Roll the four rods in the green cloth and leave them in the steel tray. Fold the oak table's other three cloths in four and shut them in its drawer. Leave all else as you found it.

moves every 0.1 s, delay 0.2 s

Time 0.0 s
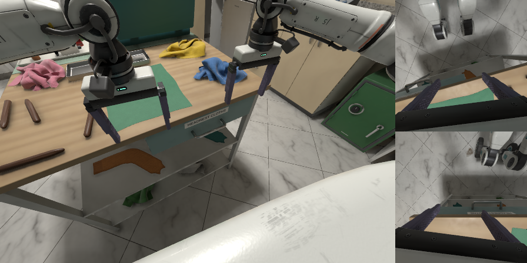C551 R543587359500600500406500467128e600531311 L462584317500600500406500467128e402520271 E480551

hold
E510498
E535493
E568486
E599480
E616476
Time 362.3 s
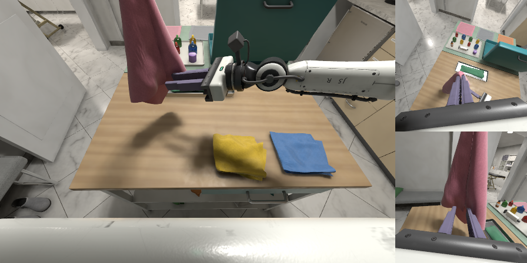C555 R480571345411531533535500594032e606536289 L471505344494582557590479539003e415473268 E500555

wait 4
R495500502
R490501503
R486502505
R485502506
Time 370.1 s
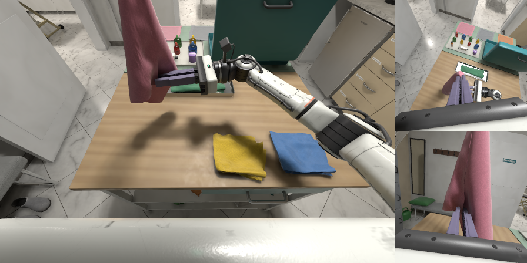C555 R468572346401509491491500600009e581570293 L471505344494582557590479539003e415473268 E500555

hold
hold
hold
hold
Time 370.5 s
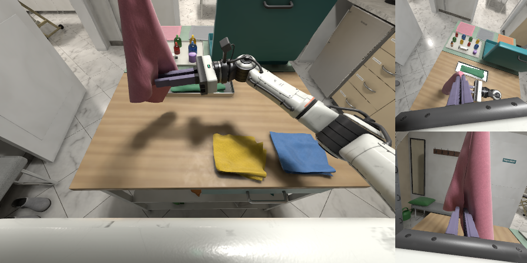C555 R468572346401509491491500600012e581570293 L471505344494582557590479539003e415473268 E500555

hold
hold
hold
hold
hold
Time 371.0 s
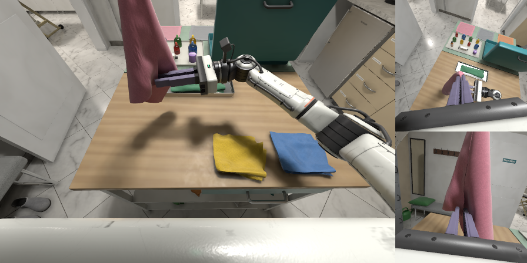C555 R468572346401509491491500600012e581570293 L471505344494582557590479539003e415473268 E500555

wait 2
R500500500500500500494
R500500500500500500494
R500500500500500500494
R500500500500500500494
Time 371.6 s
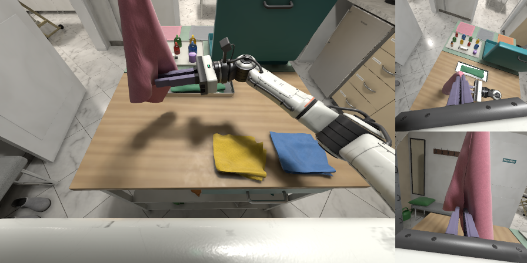C555 R468572346401509491491500600011e581570293 L471505344494582557590479539003e415473268 E500555

hold
hold
hold
hold
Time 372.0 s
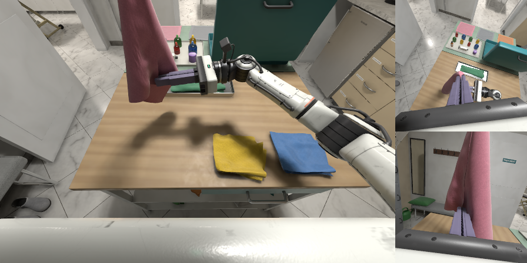C555 R468572347401509491491500600002e581570293 L471505344494582557590479539003e415473268 E500555

hold
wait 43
R505499497501500498500 L498502501500497497500
R510497494501501496500 L495504501499494494500
R513496492502502494500 L494505501499492491500
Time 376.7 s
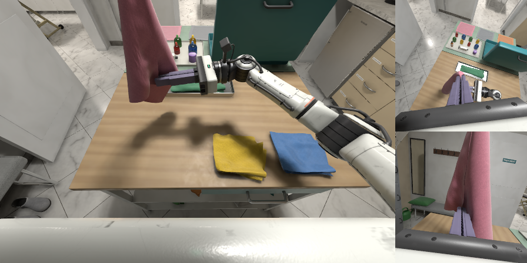C555 R469572346401510491491499600002e582570293 L471506344495582557589478541003e414473268 E500555

R515497491503502493500 L493506502499491490500e490502497
R517496490503502492500 L492507502499490489500
R519495490503502491500 L492507502499489489500
R518495491504502490500 L491507502498488488500
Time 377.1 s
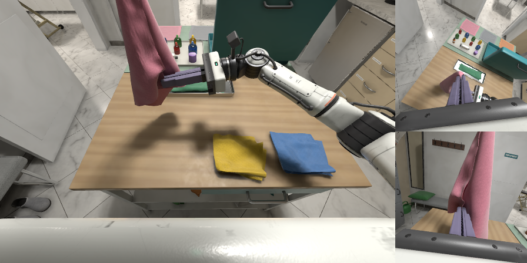C555 R476570342402520495494496600002e592564290 L468508345499584555578466553003e410475267 E500555

R517495492504503490500 L490508503498488488500
R515495494504503489500 L490509503498489488500
R513494496504503488500 L490509502497489488500
R510492499505503488500 L490509502497489488500
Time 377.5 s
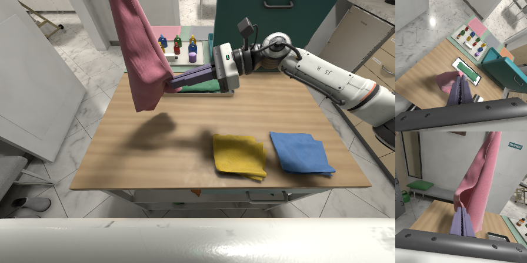C555 R483568338407536501498491600002e602554288 L464512346505585552560455566003e404477267 E500555

R508491501505503488500 L490510502497489489500
R508490503505503487500 L488511503496490489500
R508489505505503487500 L487511503496490489500
R507488507505504487500 L486513503496490489500
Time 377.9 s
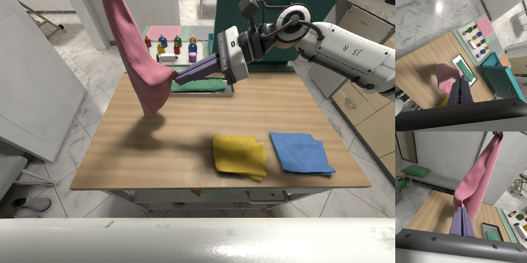C555 R487564339415553509501484599002e604542289 L459516348512586549539450577003e397481267 E500555

R506486508505504487500 L486515503496490489500
R506485509505504487500 L485516503495489489500
R506485509505504487500 L484517504495489489500
R507485510505504487500 L483517504495489489500
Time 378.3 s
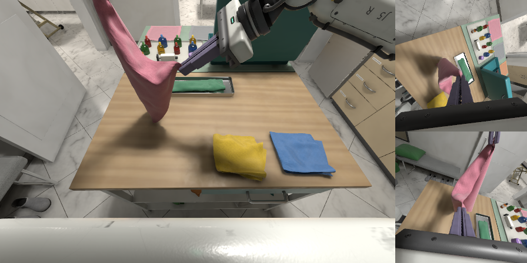C555 R490558342428567518502476597002e601529291 L453523349519587545517451586003e391487266 E500555

R506484510505503488500 L482518504494490489500
R505484510505503489500 L483518504494490489500
R505485511504503489500 L484518504494490489500e488512495
R505486510504503490500e484477501 L484517503494491490500
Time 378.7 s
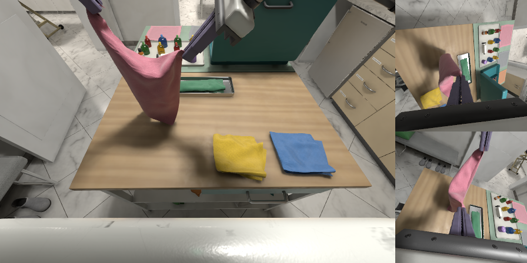C555 R493551346443578527502469595002e595518293 L445531351527587541495458591003e384494265 E500555

R504486509504503491500e486478499 L485515503495492491500
R504487509504503492500 L486514503495492492500
R503490508503502493500 L488513502495493493500
R503491506502502494500 L490511502496494495500
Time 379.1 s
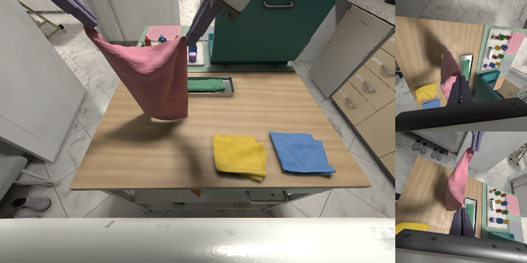C555 R495545351456583534502463593002e589509293 L439538353535586538478468592003e379499264 E500555

R503492504502502495500 L492508502496495496500
R502495502 L496505501498497497500
R500499501501500499500 L499502500
hold
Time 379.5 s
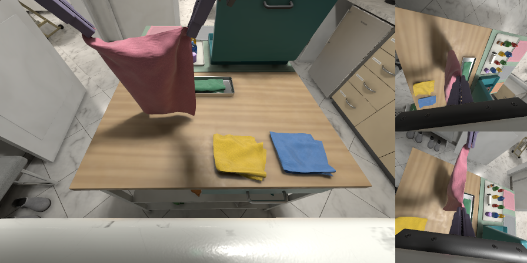C555 R496542353463585537501461592002e585505293 L435542353538585536469475592003e378501263 E500555

hold
hold
hold
hold
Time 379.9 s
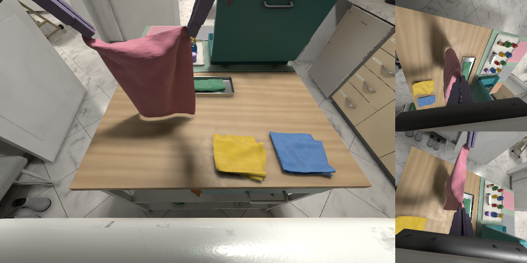C555 R496542353463585537501460592002e585505293 L435542353538585536469475592003e377502263 E500555

hold
hold
hold
hold
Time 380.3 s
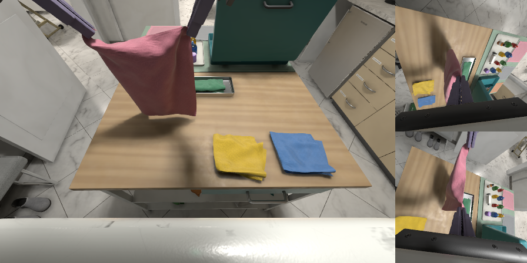C555 R496542353463585537501460592002e585505293 L435542353538585536469475592003e377502263 E500555

hold
hold
hold
hold
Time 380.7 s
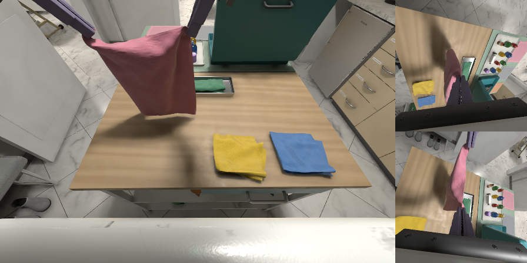C555 R496542353463585537501460592002e585505293 L435542353538585536469475592003e377502263 E500555

hold
hold
hold
hold
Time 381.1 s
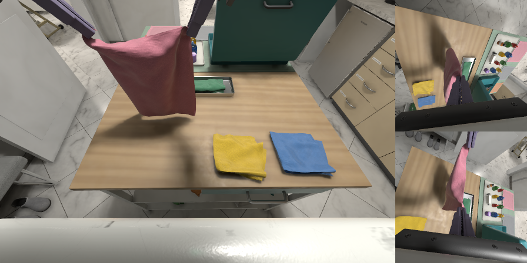C555 R496542353463585537501461592002e585505293 L435542353538585536469475592003e377502263 E500555

hold
hold
hold
hold
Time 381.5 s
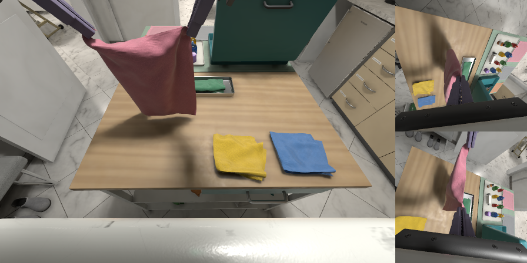C555 R496542353463585537501461592002e585505293 L435542353538585536469475592003e377502263 E500555

hold
hold
hold
hold
